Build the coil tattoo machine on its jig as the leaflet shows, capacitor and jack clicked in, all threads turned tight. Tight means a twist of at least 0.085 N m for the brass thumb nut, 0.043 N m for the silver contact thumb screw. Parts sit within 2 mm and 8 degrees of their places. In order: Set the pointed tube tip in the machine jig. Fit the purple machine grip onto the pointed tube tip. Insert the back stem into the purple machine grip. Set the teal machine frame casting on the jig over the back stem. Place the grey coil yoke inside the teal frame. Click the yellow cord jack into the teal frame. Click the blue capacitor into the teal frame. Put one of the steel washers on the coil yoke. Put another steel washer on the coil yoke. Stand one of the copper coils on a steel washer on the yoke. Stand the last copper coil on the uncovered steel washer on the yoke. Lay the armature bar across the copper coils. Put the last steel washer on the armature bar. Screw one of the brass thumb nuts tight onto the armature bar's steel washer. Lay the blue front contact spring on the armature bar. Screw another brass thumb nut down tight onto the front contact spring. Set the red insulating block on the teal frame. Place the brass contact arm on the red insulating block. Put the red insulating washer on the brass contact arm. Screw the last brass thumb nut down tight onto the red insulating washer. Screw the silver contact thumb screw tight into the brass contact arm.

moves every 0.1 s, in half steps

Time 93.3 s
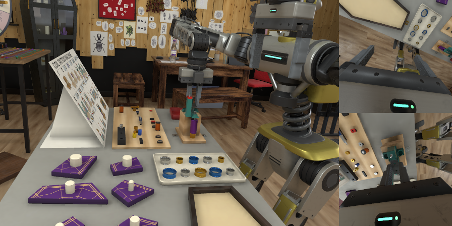C517 R525565487500600500599500517019e512501558 L554518392500600500466500594110e609489354

R500508500
hold
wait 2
R500502500
R500508500
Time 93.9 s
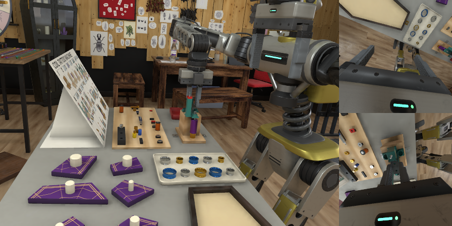C517 R525566487500600500599500517019e512501558 L554518392500600500466500594110e609489354

R500512500
R500512500
R500510500
R500510500
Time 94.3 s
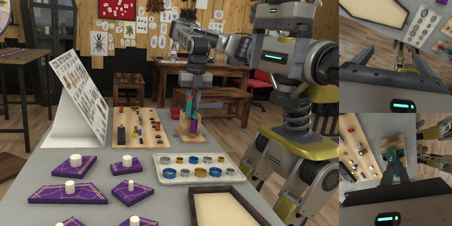C517 R525568487500600500599500517019e512503557 L554518392500600500466500594110e609489354

R500512500
R500512500
R500510500
R500508500
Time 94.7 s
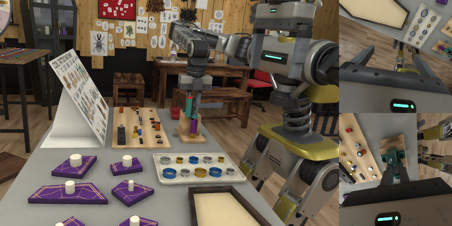C517 R525571487500600500599500517019e511504557 L554518392500600500466500594110e609489354

hold
hold
R500500500500500500510
R500500500500500500505
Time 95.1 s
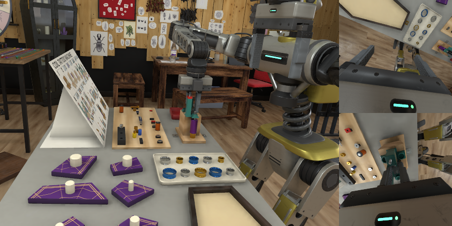C517 R525571487500600500599500517029e511504557 L554518392500600500466500594110e609489354

hold
hold
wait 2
R500480500
R500458500500498500500
